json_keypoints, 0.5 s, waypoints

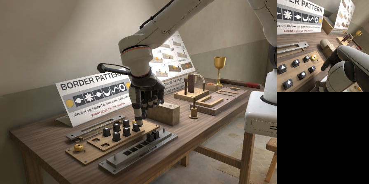R 516 314 84, 0 0 -100, 24 -97 0, 23, tips 22 36 176, 22 97 178, 9 62 104, -14 57 94, -30 55 84. Base. Camera 149 996 413, 46 -84 -29, -88 -48 -3
{"arm": {"points": [515.9, 313.8, 203.6, 511.1, 334.5, 83.5, 521.4, 293.1, 83.6], "thumb": [21.5, 35.7, 176.5], "index": [21.6, 97.4, 178.4], "middle": [8.6, 61.8, 104.4], "ring": [-14.0, 56.9, 93.6], "little": [-30.2, 55.5, 84.1]}, "base": [0.0, 0.0, 0.000]}

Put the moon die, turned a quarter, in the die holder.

{"arm": {"points": [545.5, 290.2, 189.8, 551.5, 310.4, 69.7, 540.6, 269.2, 69.8], "thumb": [21.9, 36.1, 176.5], "index": [21.9, 96.6, 178.2], "middle": [8.4, 62.0, 104.9], "ring": [-14.1, 57.3, 93.0], "little": [-29.7, 55.5, 84.4]}, "base": [-0.2, -0.1, 0.000]}
